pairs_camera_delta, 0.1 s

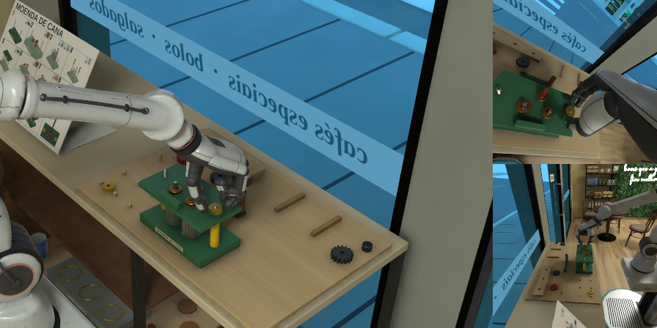R -67 78 1661, -5 83 56, 88 -23 42, 37, tips 21 37 176, 34 95 179, 9 95 178, -14 57 94, -30 55 85. Base. Camera 1176, 5 -82 -57

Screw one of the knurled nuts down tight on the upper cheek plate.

position x=+0 y=+1 z=+0 rotation rx=+0.9 ry=-7.5 rz=-5.0 grip=-1 thumb thumb_x=+0 thumb_y=+0 thumb_z=+0 ring ring_x=+0 ring_y=+0 ring_z=+0 little little_x=+0 little_y=+0 little_z=+0 | base forward=+0 left=+0 turn_left=+0.0
